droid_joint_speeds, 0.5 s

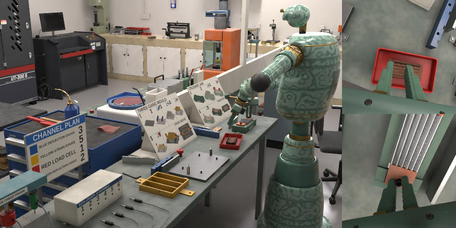R joints 34 21 -64 101 77 -118 162, 351 -75 865, 0 0 -100, 85 53 0, 12. L joints 31 77 -70 136 49 -80 -74, 322 327 942, 40 8 -91, 19 -98 0, 21. Torso joints 436. Base. Camera -482 2400 1669, 47 -83 -29, -87 -49 -1

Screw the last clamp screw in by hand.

[0.02, 0.01, -0.02, 0.00, 0.01, 0.02, -0.18, 0.76, 0.00, 0.00, 0.00, 0.00, 0.00, 0.00, 0.00, 0.81, 0.000, 0.000, 0.000, 0.000]
